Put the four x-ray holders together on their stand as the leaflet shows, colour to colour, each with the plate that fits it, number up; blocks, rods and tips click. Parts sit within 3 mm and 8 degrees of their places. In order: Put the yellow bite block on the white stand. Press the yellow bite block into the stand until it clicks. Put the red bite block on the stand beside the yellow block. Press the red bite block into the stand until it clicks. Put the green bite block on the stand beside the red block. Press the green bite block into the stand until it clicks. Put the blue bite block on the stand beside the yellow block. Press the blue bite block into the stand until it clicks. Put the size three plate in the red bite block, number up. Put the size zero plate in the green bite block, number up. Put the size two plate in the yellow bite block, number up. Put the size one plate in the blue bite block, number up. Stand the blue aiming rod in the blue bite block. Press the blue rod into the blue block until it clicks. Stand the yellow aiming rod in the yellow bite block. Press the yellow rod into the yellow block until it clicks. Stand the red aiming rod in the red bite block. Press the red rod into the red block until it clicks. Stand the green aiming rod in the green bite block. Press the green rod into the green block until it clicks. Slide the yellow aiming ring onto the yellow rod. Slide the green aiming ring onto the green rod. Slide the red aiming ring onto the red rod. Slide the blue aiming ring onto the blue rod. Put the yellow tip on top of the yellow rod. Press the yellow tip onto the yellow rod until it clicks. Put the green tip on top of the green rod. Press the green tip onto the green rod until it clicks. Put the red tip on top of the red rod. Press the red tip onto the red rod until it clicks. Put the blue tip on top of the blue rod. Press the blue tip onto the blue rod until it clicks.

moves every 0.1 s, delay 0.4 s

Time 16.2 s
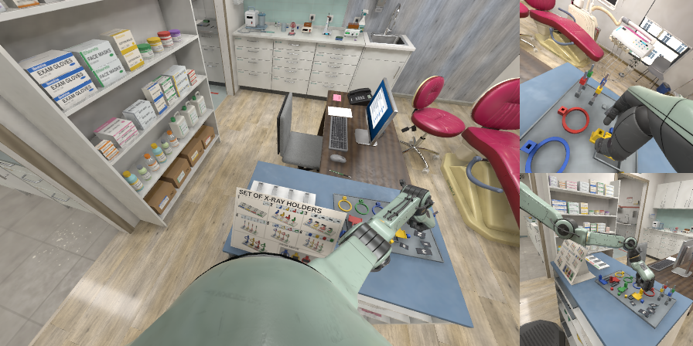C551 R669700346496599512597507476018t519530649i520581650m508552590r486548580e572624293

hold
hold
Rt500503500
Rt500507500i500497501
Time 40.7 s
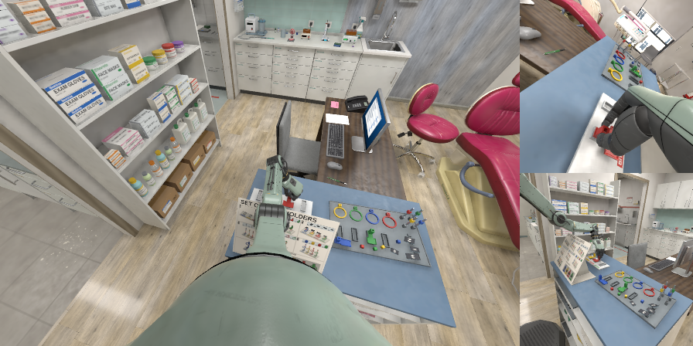C551 R545720393490600501593510466004t519539649i521572650m509553578r487551569e512637316

Rt500494500i499507500m500500502r500498505
Rt500496500i499505500m500497505r500498507
Ri500502500m499499508r500498508
R500500500r500499505
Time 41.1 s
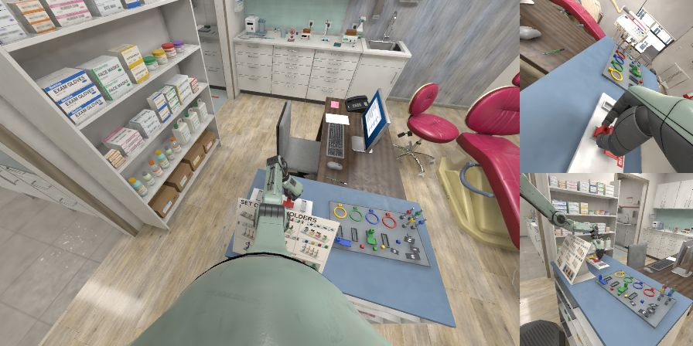C551 R545720393490600501593510466008t519537649i521574650m509553578r487551569e512637316

Rm500502504r500499503
R500500496500501500500m500500503r500500502
R499500489499504499500m500500503
R500500483497508497500
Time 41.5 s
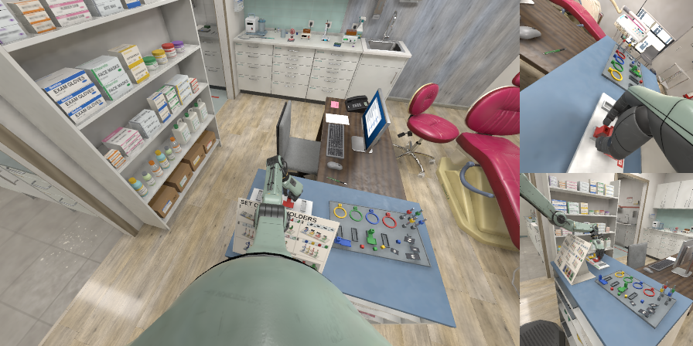C551 R545720393490600501593510466014t519533649i521579650m508552586r487549578e512637316

R502500481495512495500
R504503482495512496500
R506505484496509497500
R506506488497505498500
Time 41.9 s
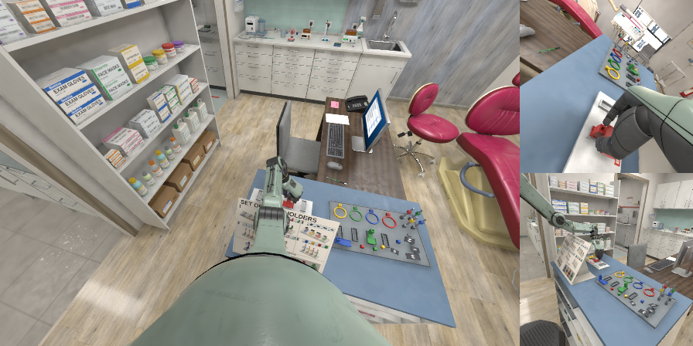C551 R545720389492600500591507460014t519533649i521579650m508552589r487549580e511639314

R503507495
R500507499
R499510499
R499512499t502500500
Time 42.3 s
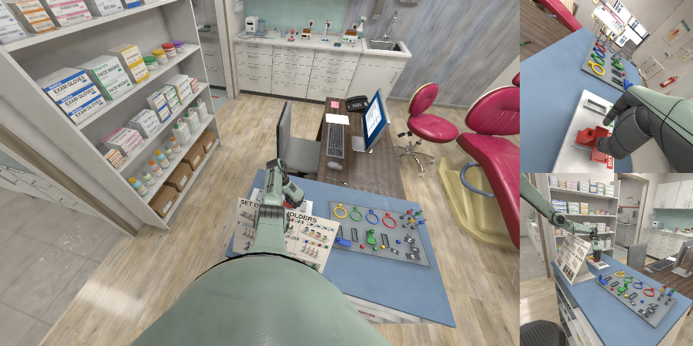C551 R548722381497600495585500447014t519533649i521579650m508552589r487549580e512638315

R499514498499500500500
R499514497
Rt505497502
R500513496
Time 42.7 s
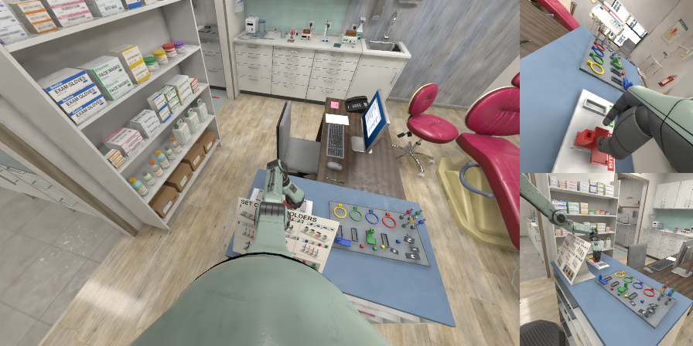C551 R548723383497600496585501447012t517535648i521579650m508552589r487549580e513636318

hold
Rt506495502
R500509497t507492502i499503499
R500501497t507491502
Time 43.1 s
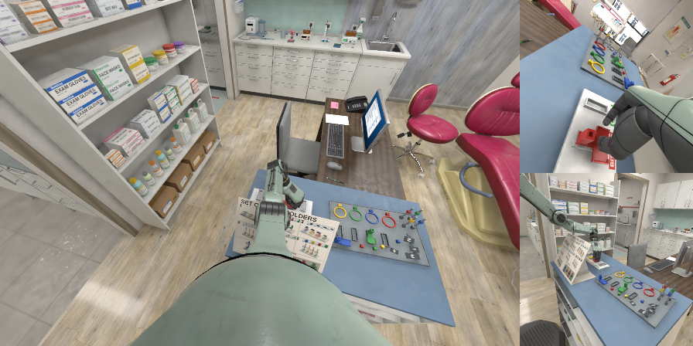C551 R548723384496600497585502447011t517536648i521579650m508552589r487549580e513636319

R503491496t507490502i499502500
R509480495499499499500
R520475491499498499500t498500500
R533479484499497500500t496504499
R543483481499496500500t496504499
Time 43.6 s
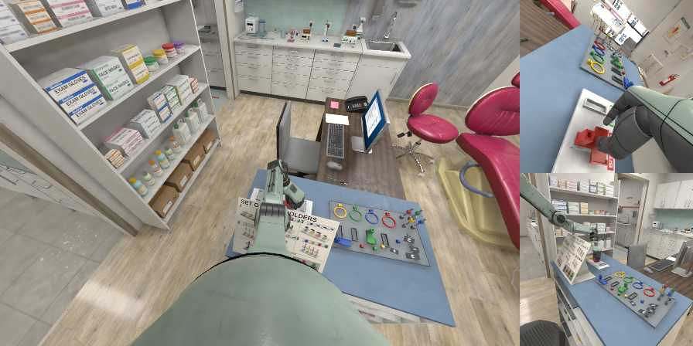C551 R548723382496600496585501447018t522530649i520582649m508552589r487549580e512639315

R546487481499496500500
R546490481499496500500
R546492481499496500500
R546492481499496499500
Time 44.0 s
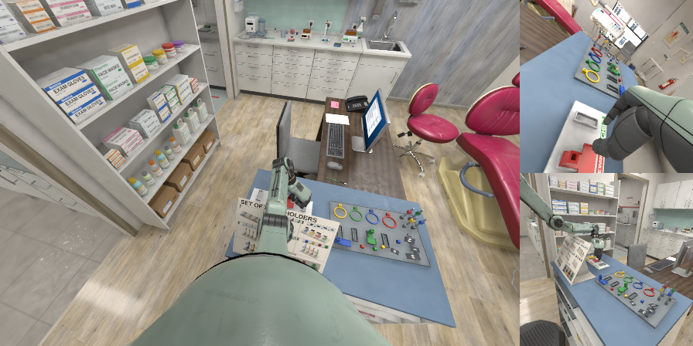C551 R559713377497600495587500450020t521528649i520582650m508552589r487549580e518645307

R546493480499496499500
R547495480499495500500
R546496480499495500500
R546496480499496499500
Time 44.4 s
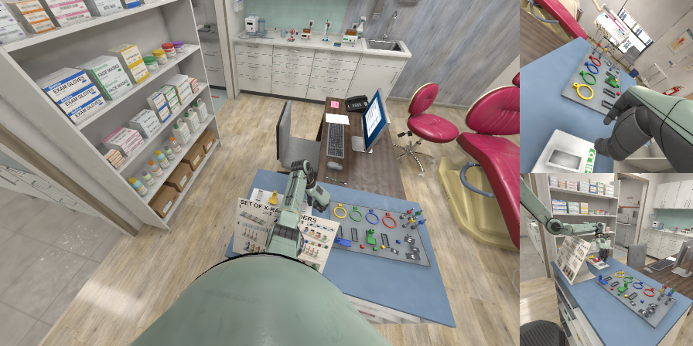C551 R579709369496600493590501456019t520530649i520582650m508552589r487549580e525648300

R546497481500496499500
R546498481500496499500
R546500480500496499500
R546502480499496499500
